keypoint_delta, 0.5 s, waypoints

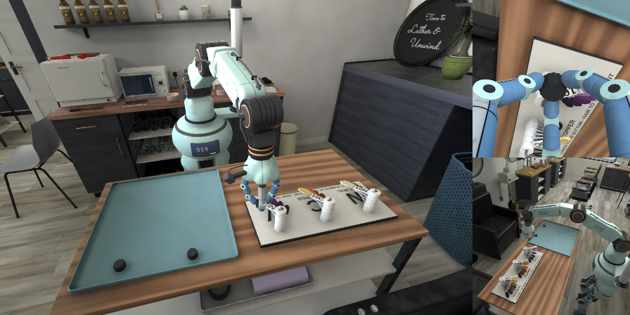R 53 427 448, 2 100 -3, 2 3 100, 22, tips 0 -17 146, 18 10 146, -17 10 146. Base. Camera 567, -2 53 85, 100 3 0

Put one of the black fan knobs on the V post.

R559485517509501516497500486t500514493i482490490m518489490 B500500500
